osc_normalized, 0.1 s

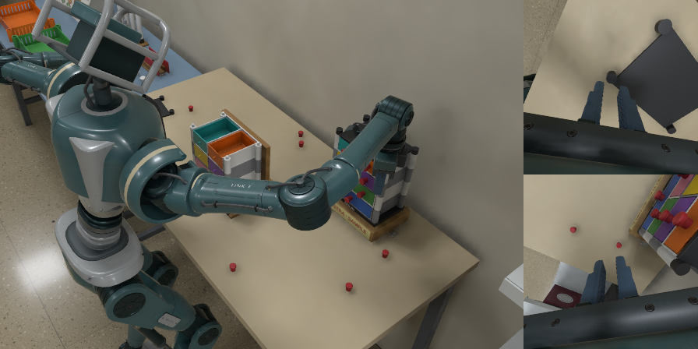R 488 -435 257, 0 0 -100, 77 64 0, 16. L 237 472 61, 0 -1 -100, 93 36 -1, 20. Base. Camera -294 -984 1088, 46 59 -66, 80 -61 2

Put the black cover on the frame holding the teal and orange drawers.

[0.000, 0.000, 0.000, 0.000, 0.000, 0.000, 0.70, 0.001, 0.002, -0.023, 0.006, -0.005, 0.001, 0.63, 0.000, 0.000, 0.000]
